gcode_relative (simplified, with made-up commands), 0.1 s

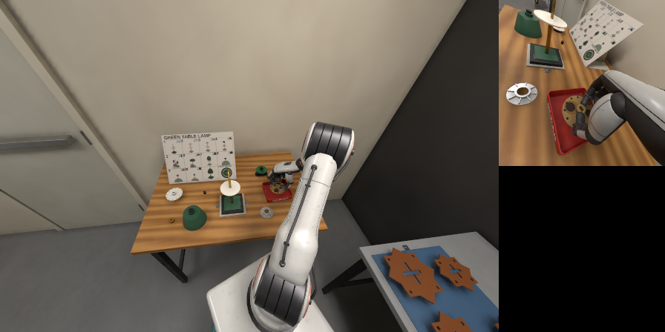R 481 -338 44, -5 15 -99, 86 51 4, 8, tips 25 45 154, 25 86 157, 9 64 89, -14 61 79, -31 59 72. Camera 13 114 797, 64 -36 -68, -49 -87 0

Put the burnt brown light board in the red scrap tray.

G91 G1 X-0.1 Y0.2 Z-8.1 A0.0 B0.0 C0.0 S0.0
